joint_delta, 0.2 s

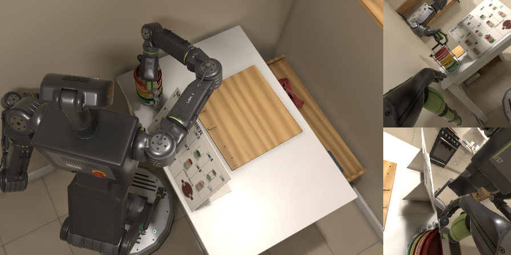R joints 89 19 -99 82 121 -101 -123, 394 -81 227, -1 0 -100, -99 -12 1, 32, tips 14 23 124, 24 70 126, 6 70 126, -10 40 66, -21 39 59. L joints -35 12 38 132 86 -85 -66, 234 253 143, 21 -31 -93, -55 75 -37, 96, tips 15 12 123, 21 -106 124, 4 -106 125, -13 -107 122, -28 -104 102. Torso joints 471. Base. Camera -356 -372 1650, 39 6 -92, 24 -97 4

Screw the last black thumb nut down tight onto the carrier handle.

R500499499498499500501501t499500500i500500500m500500500r500500500l500500499 B500500500
